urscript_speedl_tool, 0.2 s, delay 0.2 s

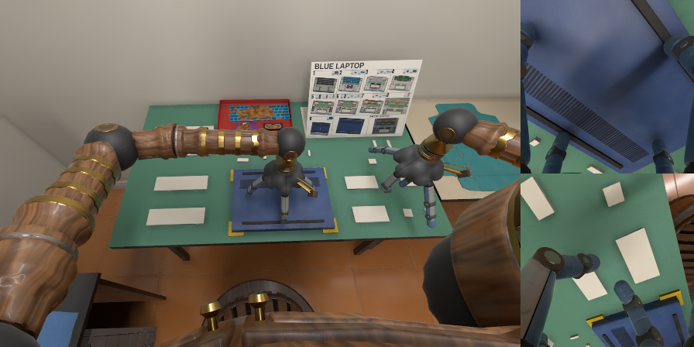R 445 696 382, 1 100 0, -93 1 -37, 34, tips 0 -26 179, 146 0 158, 0 27 178, -146 0 157. L 72 768 392, -1 100 0, 3 0 -100, 176, tips 0 99 179, 116 0 177, 0 -97 180, -116 0 177. Base. Head -10 58. Camera 816, 0 85 53, 100 0 0

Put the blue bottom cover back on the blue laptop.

speedl(in_tool([0.000, 0.000, 0.000, 0.00, 0.00, 0.00]), a=5) # right
rq_move(211) # right
set_thumb([0.000, 0.000, 0.000]) # right
set_index([0.000, 0.000, 0.000]) # right
set_middle([0.000, 0.000, 0.000]) # right
set_ring([0.000, 0.000, 0.000]) # right
speedl(in_tool([0.000, 0.000, 0.000, 0.00, 0.00, 0.00]), a=5) # left
rq_move(19) # left
set_thumb([0.000, 0.063, -0.013]) # left
set_index([0.059, 0.000, -0.043]) # left
set_middle([0.000, -0.098, -0.013]) # left
set_ring([-0.039, 0.000, -0.028]) # left
set_base([0.000, 0.000, 0.00])
set_head([0.00, 0.00])
